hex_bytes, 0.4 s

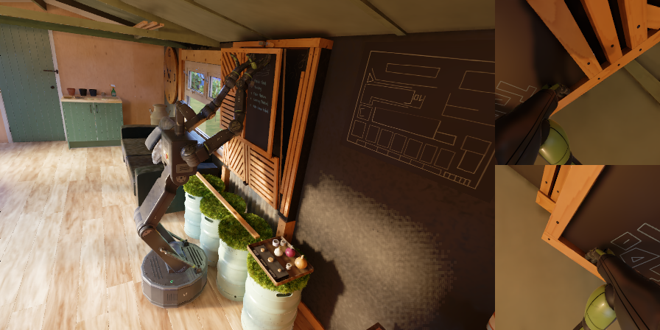R 62 -86 1712, -7 -99 -10, 87 -11 48, 96, tips 15 -36 106, 21 130 107, 4 131 107, -13 131 104, -30 123 86. L -48 -85 1906, -13 -99 -2, -87 12 -48, 96, tips 15 36 106, 21 -130 107, 4 -134 107, -13 -131 104, -31 -125 83. Base. Camera 1761, 4 37 93, 99 -11 0

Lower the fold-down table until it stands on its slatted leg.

80B5E87EF8008008000008008008008008008008007FB80C800800800800800800809A2C7F58008008000008008008008008008007F7821814800800800800800800800800800
